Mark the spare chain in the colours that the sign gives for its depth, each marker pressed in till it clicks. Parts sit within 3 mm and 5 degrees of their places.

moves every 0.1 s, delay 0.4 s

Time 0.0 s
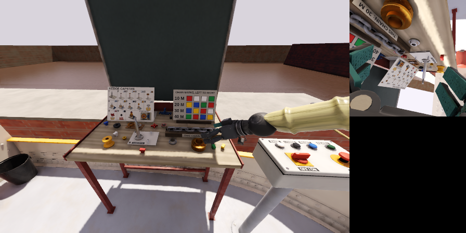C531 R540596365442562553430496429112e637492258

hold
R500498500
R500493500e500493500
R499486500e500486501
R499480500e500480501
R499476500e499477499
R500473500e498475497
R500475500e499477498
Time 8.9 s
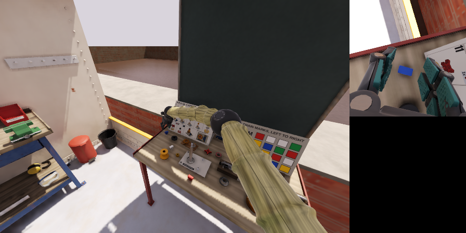C531 R474658466480589541590500543052e547568347

R500509501
R499504500
hold
hold
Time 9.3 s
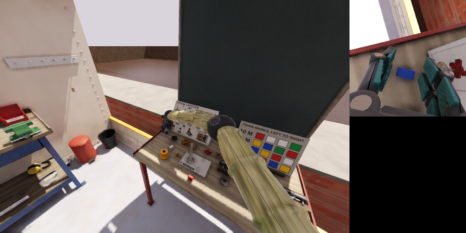C531 R475668467480589541590500543052e545575347

hold
R500500500
R500500500500500500460
R500500500500500500460
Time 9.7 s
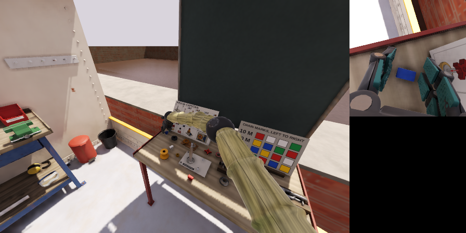C531 R475670467480589541590500543052e544577347

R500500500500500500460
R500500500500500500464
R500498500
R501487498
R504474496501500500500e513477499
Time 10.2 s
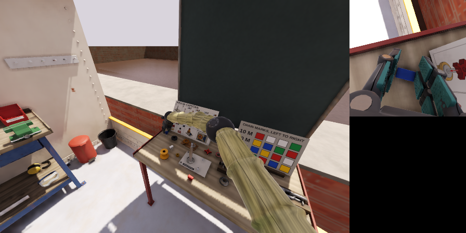C531 R475670468480589541590500543033e544577347

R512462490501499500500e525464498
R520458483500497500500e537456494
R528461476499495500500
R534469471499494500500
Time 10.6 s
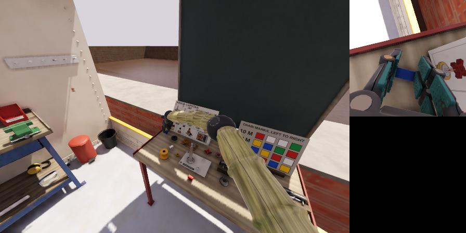C531 R475667467481589541590500543033e545575347

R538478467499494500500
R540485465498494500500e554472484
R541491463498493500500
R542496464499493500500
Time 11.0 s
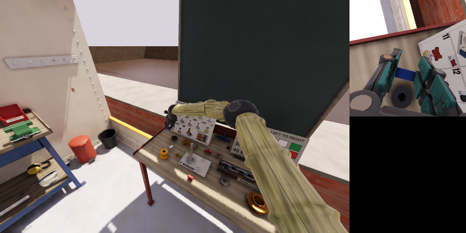C531 R484651459479589541588499547033e558557345

R543500463499493500500
R542503463499494500500e551492479
R542505463499494500500
R543507464499493500500
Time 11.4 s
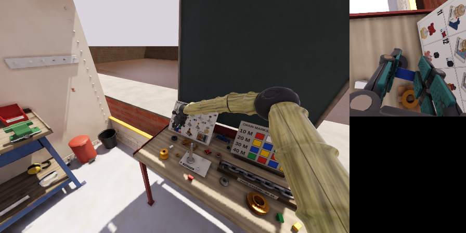C531 R501644444475589539584499555033e580542338

R543507463498493500500
R541508463498494500500e547502474
R542507463499494500500e546504472
R543506464499493500500e546505469
